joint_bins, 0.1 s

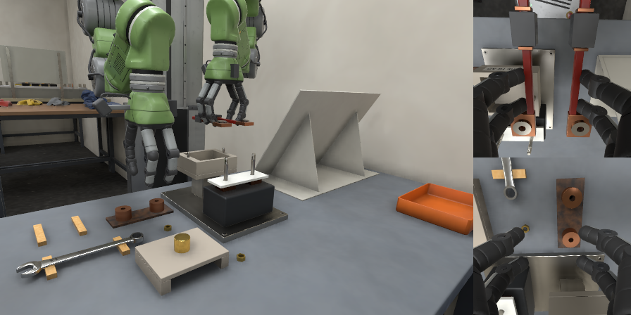R joints -6 -13 27 98 120 148 -66, 415 -161 101, 0 1 -100, -98 -21 0, 56, tips 18 -36 146, 18 36 146, -18 35 146, -18 -36 146. L joints -37 -53 73 95 117 152 75, 281 46 181, 0 0 -100, -20 98 0, 52, tips 18 34 147, 18 -34 146, -18 -34 146, -18 34 146. Torso joints 820. Base. Camera 948 -262 271, -86 45 -25, 46 89 5

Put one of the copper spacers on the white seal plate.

136 127 122 129 137 116 129 114 128 128 128 128 128 128 128 128 128 128 128 128 128 128 128 128 128 128 128 75 128 128 128 128 128 128 128 128 128 128 128 128 128 128 128 128
